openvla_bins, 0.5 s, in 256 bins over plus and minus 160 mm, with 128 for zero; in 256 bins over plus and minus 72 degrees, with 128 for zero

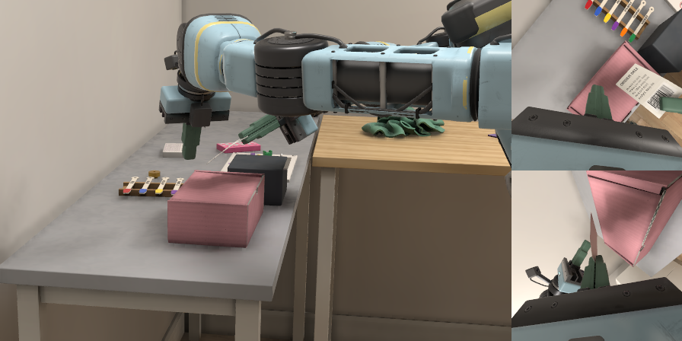R -15 -62 1532, -79 49 -37, 49 87 10, 0. L -116 -34 1491, -14 82 56, 93 -7 35, 0. Base. Camera 1250, 2 -97 -24

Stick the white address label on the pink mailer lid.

117 129 111 129 127 123 0 127 126 145 128 127 128 1 128 128 128
